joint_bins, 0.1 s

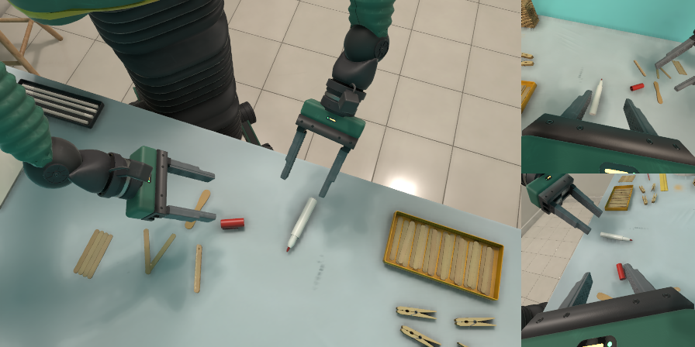R joints 23 53 16 102 64 37 42, 566 -108 95, 29 66 -70, 92 -40 1, 68. L joints 23 58 24 98 79 25 39, 623 70 91, 44 -62 -65, -82 -57 0, 68. Torso joints 622. Camera 812 -120 747, -34 17 -92, 46 89 -1

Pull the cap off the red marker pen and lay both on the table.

129 126 128 131 129 128 127 157 130 127 129 131 129 128 125 157 128
